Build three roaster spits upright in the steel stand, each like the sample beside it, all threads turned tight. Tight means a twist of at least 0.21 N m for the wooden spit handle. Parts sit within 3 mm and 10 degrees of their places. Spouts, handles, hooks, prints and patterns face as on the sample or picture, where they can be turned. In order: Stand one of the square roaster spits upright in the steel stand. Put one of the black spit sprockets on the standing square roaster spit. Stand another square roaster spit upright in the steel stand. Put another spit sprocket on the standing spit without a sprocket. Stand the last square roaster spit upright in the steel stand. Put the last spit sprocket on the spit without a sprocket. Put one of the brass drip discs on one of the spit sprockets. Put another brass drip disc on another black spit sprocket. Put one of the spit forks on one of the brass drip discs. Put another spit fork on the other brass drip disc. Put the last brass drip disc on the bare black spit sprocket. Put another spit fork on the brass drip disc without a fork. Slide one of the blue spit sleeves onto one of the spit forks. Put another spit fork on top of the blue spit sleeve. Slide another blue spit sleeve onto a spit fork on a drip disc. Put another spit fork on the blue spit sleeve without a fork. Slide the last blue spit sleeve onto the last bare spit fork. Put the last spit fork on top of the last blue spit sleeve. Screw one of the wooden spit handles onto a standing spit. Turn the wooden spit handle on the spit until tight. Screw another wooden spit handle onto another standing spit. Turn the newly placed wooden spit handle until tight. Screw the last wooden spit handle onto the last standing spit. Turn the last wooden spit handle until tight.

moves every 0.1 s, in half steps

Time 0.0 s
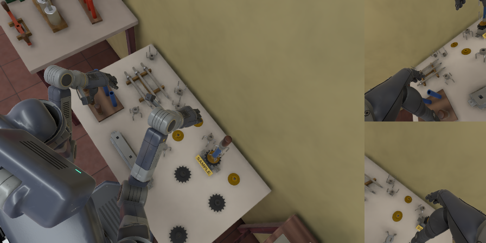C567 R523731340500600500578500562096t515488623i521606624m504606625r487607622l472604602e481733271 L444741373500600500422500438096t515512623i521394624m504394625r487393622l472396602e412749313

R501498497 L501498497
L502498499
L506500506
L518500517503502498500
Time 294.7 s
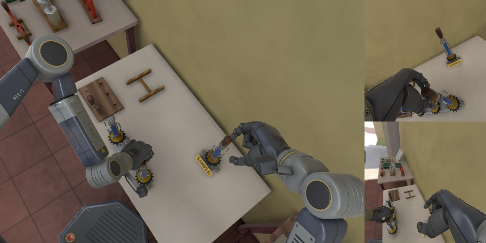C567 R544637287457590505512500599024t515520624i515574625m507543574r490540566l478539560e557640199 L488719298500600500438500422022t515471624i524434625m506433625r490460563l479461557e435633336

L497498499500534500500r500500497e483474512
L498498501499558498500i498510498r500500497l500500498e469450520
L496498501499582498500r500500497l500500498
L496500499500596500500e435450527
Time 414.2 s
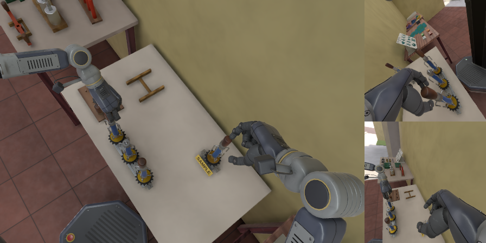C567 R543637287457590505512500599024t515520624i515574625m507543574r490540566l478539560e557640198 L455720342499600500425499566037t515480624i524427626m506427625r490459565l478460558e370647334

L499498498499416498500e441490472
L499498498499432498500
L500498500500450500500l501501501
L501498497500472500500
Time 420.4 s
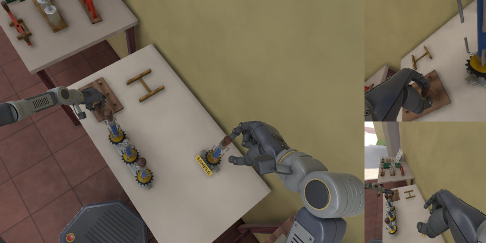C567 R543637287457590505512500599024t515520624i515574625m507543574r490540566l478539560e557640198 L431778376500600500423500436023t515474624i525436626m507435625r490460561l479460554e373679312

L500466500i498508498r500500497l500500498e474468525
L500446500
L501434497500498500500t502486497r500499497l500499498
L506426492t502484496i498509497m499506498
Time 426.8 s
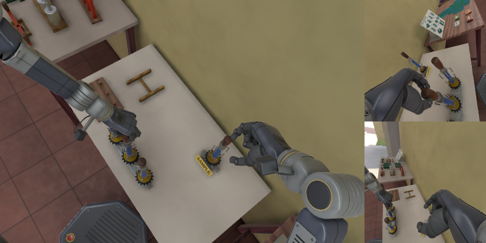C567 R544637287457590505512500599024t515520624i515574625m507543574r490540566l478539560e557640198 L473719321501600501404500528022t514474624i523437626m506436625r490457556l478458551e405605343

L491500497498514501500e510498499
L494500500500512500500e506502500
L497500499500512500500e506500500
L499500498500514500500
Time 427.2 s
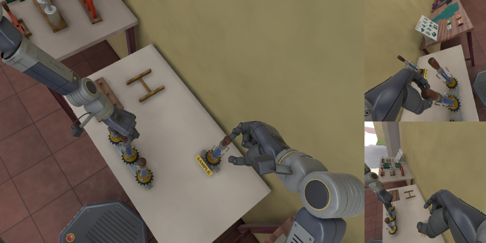C567 R543637287457590505512500599023t515520624i515574625m507543574r490540566l478539560e557639198 L472719320500600500407500537022t514474624i523437626m506436625r490457556l478458551e406604343

L499500498500514500500e510500499
L497500499500512500500
L497500499500512500500
L498500501502514499500e508504500
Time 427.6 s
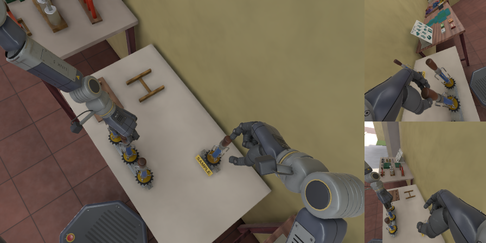C567 R544637287457590505512500599023t515520624i515574625m507543574r490540566l478539560e557640198 L472719320500600500411500545022t514474624i523437626m506436625r490457556l478458551e408604343

L498500501502514499500
L497500499500512500500
L497500499500512500500
L498500501500522500500e511510501
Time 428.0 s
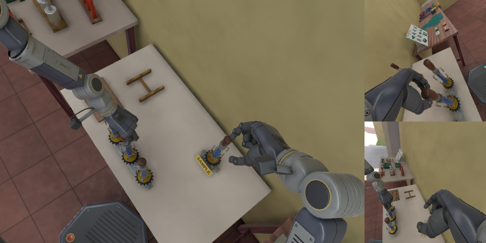C567 R544637287457590505512500599023t515520624i515574625m507543574r490540566l478539560e557640198 L472719320500600500417500555022t514474624i523437626m506436625r490457556l478458551e409604342

L499500498500554500500e516524503
L499500496500586500500e519542507
L497500499500598500500e521562508
L498500501500600500500e521574506
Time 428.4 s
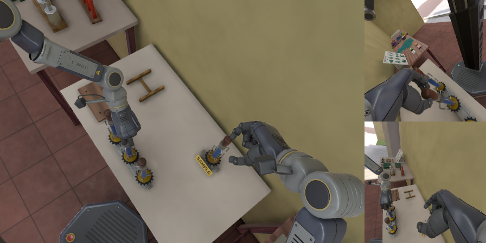C567 R544637287457590505512500599024t515520624i515574625m507543574r490540566l478539560e557639198 L472719320501600500466500594022t514474624i523437626m506436625r490457556l478458551e412612344

L496500501501600502500e535574499
L496502499501600502500
Re501500502 L497502499500602500500e574536481
L499500498500602500500
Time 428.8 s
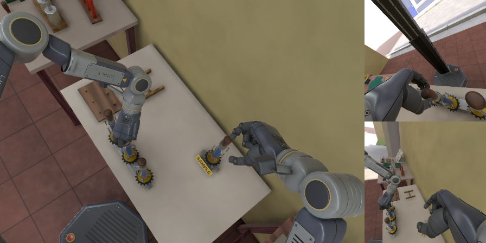C567 R544637287457590505512500599024t515520624i515574625m507543574r490540566l478539560e557640198 L472719321500600500541500591022t514474624i523437626m506436625r490457556l478458551e423623342

L499500496500600500500
L499502496500596500500
L499500498500580500500
L497500499500558500500
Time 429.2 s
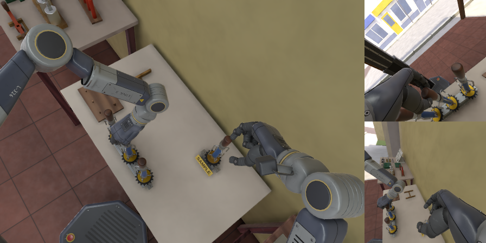C567 R544637287457590505512500599023t515520624i515574625m507543574r490540566l478539560e557639198 L472719320499600500588500547022t514474624i523437626m506436625r490457556l478458551e437623336

L497500499500530500500
L497500499
hold
L497500499499500498500
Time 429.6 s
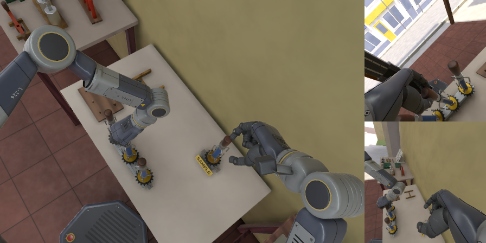C567 R544637287457590505512500599023t515520624i515574625m507543574r490540566l478539560e557639198 L472719320499600500592500540022t514474624i523437626m506436625r490457556l478458551e439622335

hold
Lt501487497i499508498m501504499
Lt500496499i500502499m500501499
L497502499500494500500t500501500i500499500m500499500
L496502499500474500500t500502500i500498500m499498500
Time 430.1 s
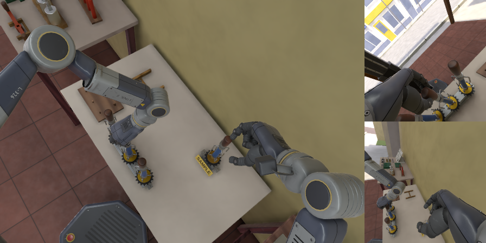C567 R544637287457590505512500599024t515520624i515574625m507543574r490540566l478539560e557640198 L472719320500600500591500541024t514475624i524436626m506435625r490457556l478458551e439622335

L496500499500450500500t500503500i499497500m500497500
L496500501500424500500t500504500i499495500m500495500r500500501
L496500499500406500500t500504500i500492500m500494500r500501502l500501501
L496498499499400498500m500495500r500502506l501502505
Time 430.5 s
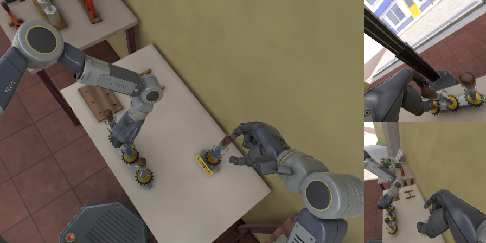C567 R544637287457590505512500599024t515520624i515574625m507543574r490540566l478539560e557640198 L472719320499600500557500582034t514479624i523429626m506430625r490457557l478458551e429625340

L496498499499400498500t501501500i501497499r500501504l500502504
L496498499500400500500m501499500r500503504l501502506
L497498499500402500500i500501500r500502504
L497498499500402500500l501500504
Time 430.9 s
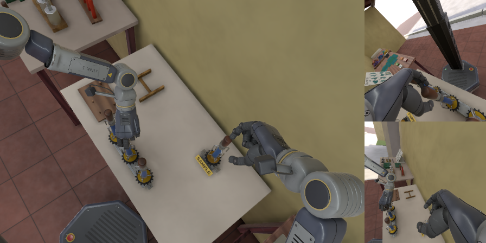C567 R544637287457590505512500599023t515520624i515574625m507543574r490540566l478539560e557640198 L472719321499600500484500599038t515480624i524427625m506427625r490461563l479461558e409624345

L497500499501400497500
L497500499501400497500r500499501l500500501
L497498497499400498500r500499501
L499498498500400500500r500499501
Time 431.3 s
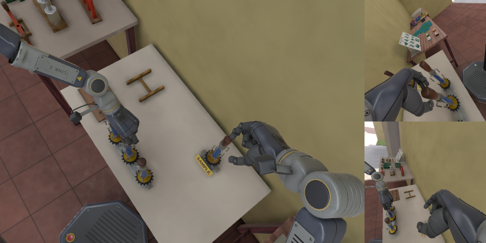C567 R543637287457590505512500599023t515520624i515574625m507543574r490540566l478539560e557640198 L472719320500600500426500567038t515480624i524427626m507427625r490460565l479461559e396616345

L501498497500402500500
L504498499501414497500
L504498501501424497500e550476493
L503498501501422497500e527510500
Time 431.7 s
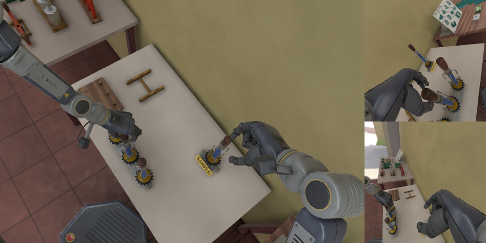C567 R544637287457590505512500599024t515520624i515574625m507543574r490540566l478539560e557639198 L473719320501600499400501496038t515480624i524427626m507427625r490460566l479461560e406605343

L497500503502412499500e507546508
L494500502502404499500e481596514
L494502500501400502500e470638511
L494500500501408502500
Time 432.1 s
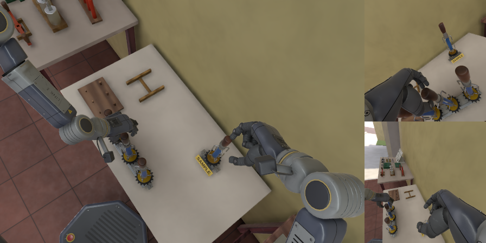C567 R544637287457590505512500599024t515520624i515574625m507543574r490540566l478539560e557640198 L472719320501600500427500432038t515480624i524427626m507427625r490460566l479461560e403624345

L498500501500424500500
L502500499500446500500
L502500499502474499500
L500500500502494499500
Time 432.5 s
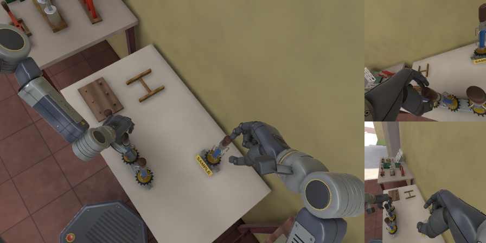C567 R544637287457590505512500599023t515520624i515574625m507543574r490540566l478539560e557639198 L472719320500600500460500408038t515480624i524427626m507427625r490460566l479461560e407637344

hold
hold
hold
hold
